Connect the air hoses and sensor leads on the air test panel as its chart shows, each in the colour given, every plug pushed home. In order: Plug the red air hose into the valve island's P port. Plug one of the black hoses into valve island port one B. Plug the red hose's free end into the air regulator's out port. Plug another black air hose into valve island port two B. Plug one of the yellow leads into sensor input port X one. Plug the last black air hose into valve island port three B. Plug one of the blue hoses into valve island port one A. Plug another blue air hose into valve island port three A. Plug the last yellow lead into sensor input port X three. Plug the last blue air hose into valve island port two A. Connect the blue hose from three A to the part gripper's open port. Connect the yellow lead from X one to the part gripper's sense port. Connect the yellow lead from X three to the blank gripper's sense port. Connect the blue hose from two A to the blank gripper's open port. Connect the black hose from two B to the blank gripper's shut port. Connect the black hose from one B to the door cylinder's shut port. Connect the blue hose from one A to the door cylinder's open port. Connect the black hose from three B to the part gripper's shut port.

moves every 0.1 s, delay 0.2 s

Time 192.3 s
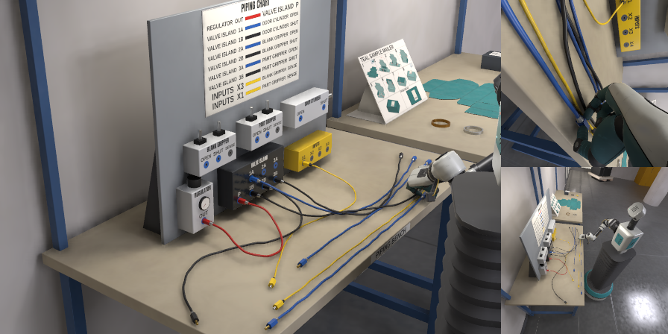C524 R634738737536581547420500561004t518533607i518559608m506545563r490542556l478542551e706657696

Rt500494501m500501504
Rm500500504r500500502l500499502
Rt500499499r500500502l500500502
Rm500500501
R498496498503500498500m500500501
R497490496509500493500
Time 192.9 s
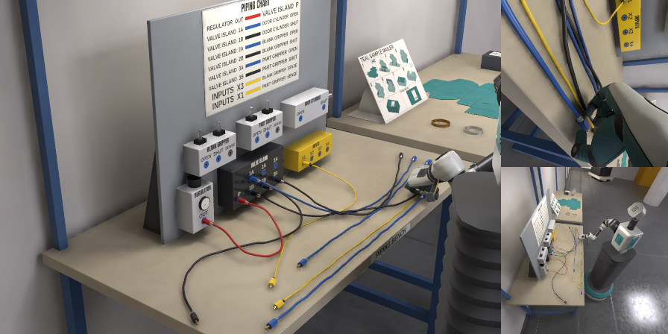C524 R634738737536581547420500561013t518527606i517566608m506544574r490540565l479539559e706657696

R496487495511500491500
R496491495
R498496498503500498500
hold
hold
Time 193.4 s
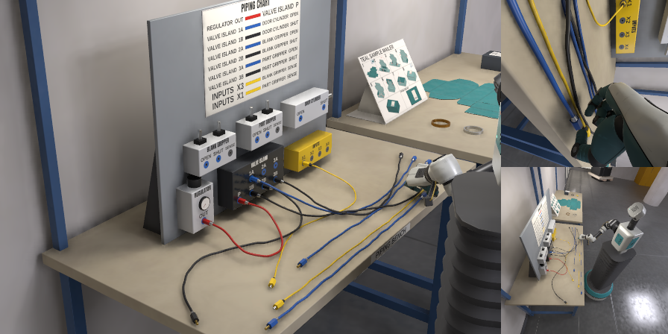C524 R633734737542572555421500561012t518528606i517566608m506544575r490540566l479539560e705666689

hold
hold
R499498500498499501500t499501500i500498499m500500499
R499499501496499503500t500504499i501496498m500500498r500500499l500500498
R500500502493498505500t500501500i500499500m500500499r501500500l501500500
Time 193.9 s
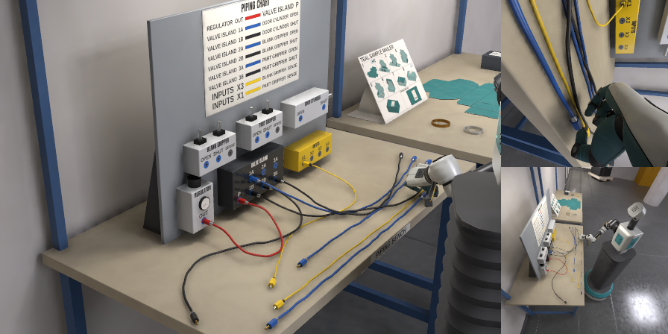C524 R634734737542572555421500561012t518528606i517566608m506544575r490540566l479539560e705666688

R500502502492498506500t500503499i500497499m500500499r500500499l500500499
R500504502494498505500t500499501i500500501m500500501r500500501l500500501
R499507500496499503500t500502499i500497499m500500499r500500499l500500499
R499507499t500500501i500499500m500500501r500500501l500500501
R499505499i500501501
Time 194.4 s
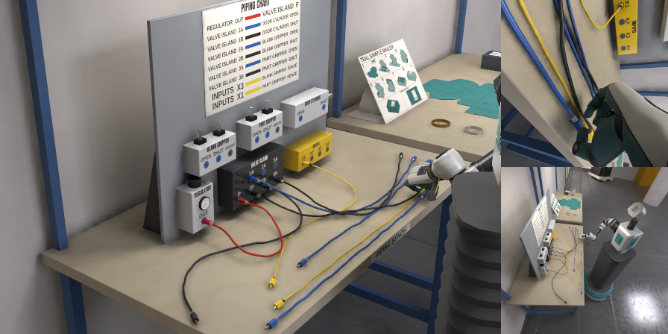C524 R634736738535580549419500558008t517531605i518563607m507544573r490540565l479539559e705654698

hold
hold
hold
Rt500505500i500495500
hold
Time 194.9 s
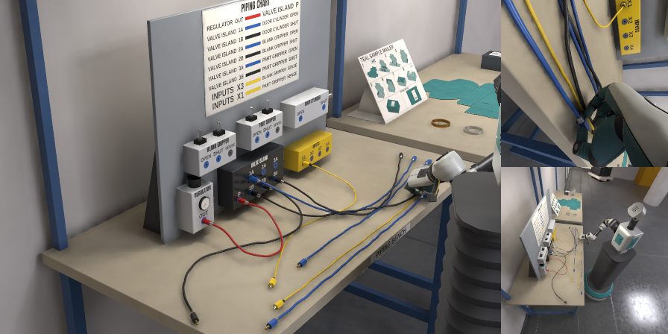C524 R634738738534581548419500558007t517531606i518563608m507544574r490540566l478539560e706657696

Ri500495500
Rt500499500i500499500
R500500499t501501498i501497498m500500499r500500499l501500499
Rt501504497i501494497m500500497r500500497l501500497
Rt501507497i502492497
Rm500500497r500500497l501500497
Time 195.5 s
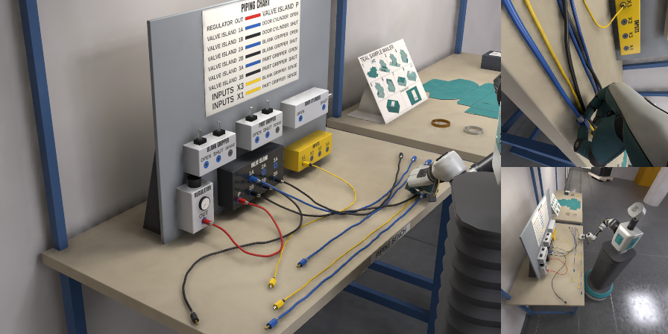C524 R633738738534581548419500558003t517533606i518560608m507544574r490540566l479539560e706657696

Rm500500497r500500497l501500497
Ri501492496m500500497r500500497
Rm500500497r500500497l500500498
Rm500500497r500500497l500500498
hold
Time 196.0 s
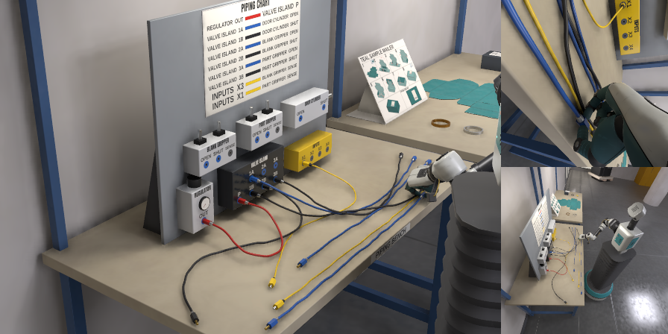C524 R634738738534581548419500558003t518534606i519560608m507544569r490540561l480539555e706657696

Rm500500497r500501498l500501498
R500497499
R499495500
R496493503500499500500m500501498r499501499l500501499
R491492507500497500500
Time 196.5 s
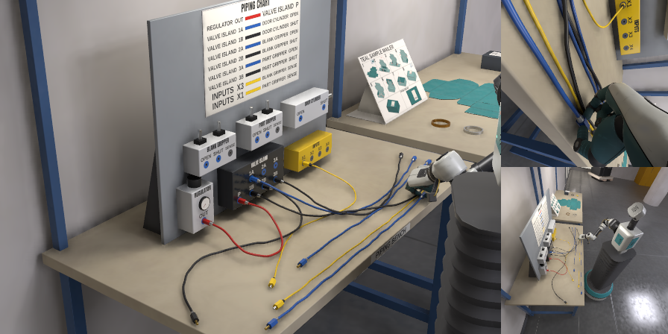C524 R634738738534581548419500558003t518533607i518559608m507544564r491541558l479540552e706656697

R486494511500495500500
R483496514500493499500r500501499l500501499
R482498516500493500500
R483499517500493500500
R484501515500494500500
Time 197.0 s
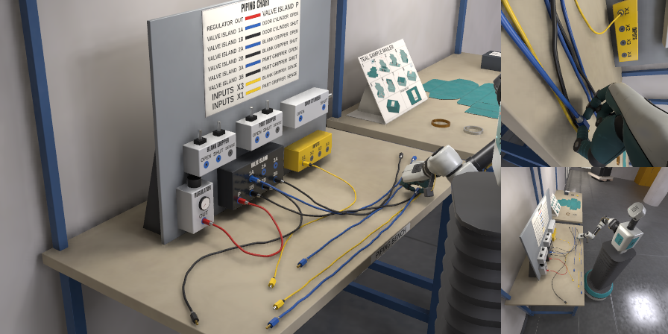C524 R629736742531581550415500552004t518533607i518559608m507545562r490542556l478542551e702651703

R487502511501495500500
R492504506501497500500
R496504502500498500500t500506497i501494497r500501500
R498503500t500502499i500498499
Rt500499500i500501500r500499500
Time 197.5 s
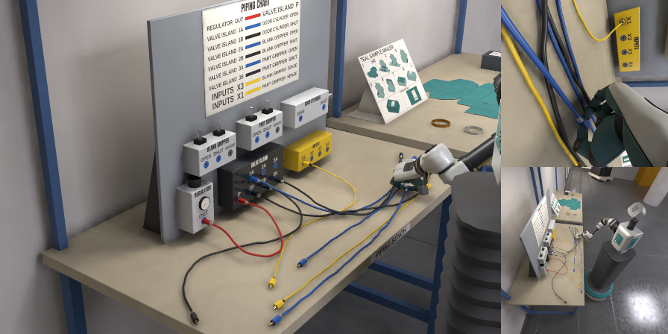C524 R623737748527581553411500545004t518533607i518559608m507545562r490542556l478542551e699654703

Rt501496501i500504500r500499500
Rt500494501i499506500
Rt500494500i499506500m500499505r500500503l500498504
Rt499498499m500499506r500499504l500499503
Rm500501507r500499507l501498505
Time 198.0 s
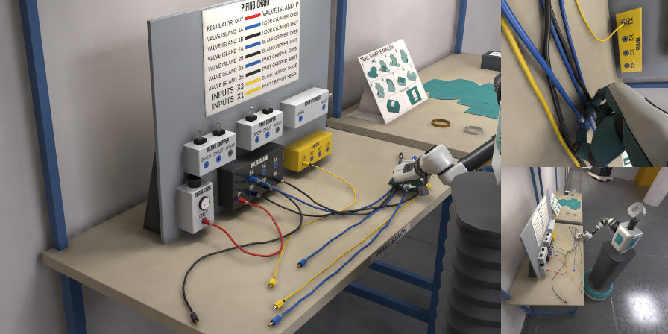C524 R623738748527581552411500545011t518529608i518564608m507545562r490542556l478542551e699656702

R498497498502500499500m500500506l500499503
R497492496507500496500m500499505r500500504
R496487494512500494500l500500502
R497489495511500495500m500500502r500500502
R498493497l501500502
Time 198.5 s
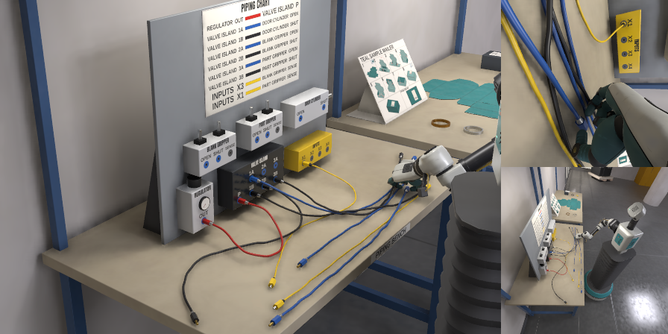C524 R622737748529577556411500545012t517528607i517566608m507543573r490540564l478540556e699658701

hold
Rl500500502
hold
hold
R500499500498499500500t500502500i500499500
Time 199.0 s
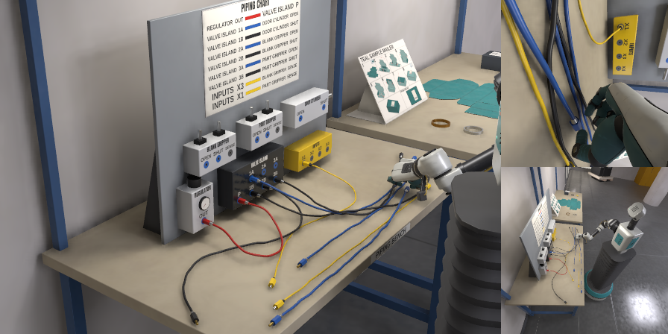C524 R622734747531572562411500545012t517528607i517566608m507544574r490540566l479539559e700663696

R500499501496497502500t500503499i500497499m500500499l501500499
R501499503492495503500t500502500i500497500m499500500l501500500
R501500504491494504500t500502499i500498499
R500503503492496503500t500499500i500499500m500500501
R500507501495498502500t501501499i501497499m501500500
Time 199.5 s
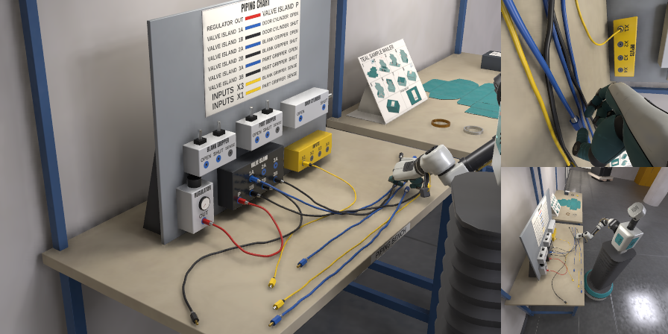C524 R623734748526577558409500541009t517530606i518564608m506544574r490540566l479539559e700656702

R499507499t500499500i500500501m500500501
R499505498t500500501i500501500
Rt500500501
R499500499
hold
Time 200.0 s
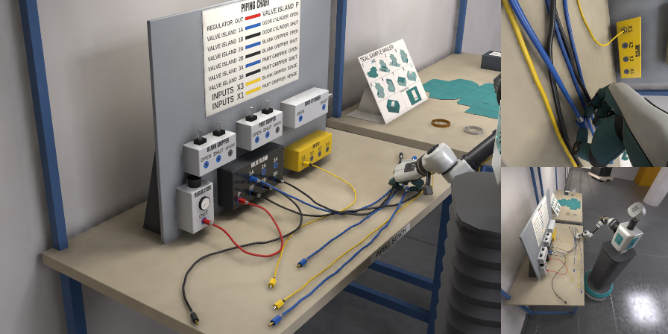C524 R623738749523581554408500538008t517530606i518563608m506543575r490540566l479539560e699651705

Rt500505500i500495500
hold
Ri500495500
Rt500499500i500499500
Rt500500498i500497498m500500499l500500499
Rt501503497i501495497m500500497r500500497l500500497
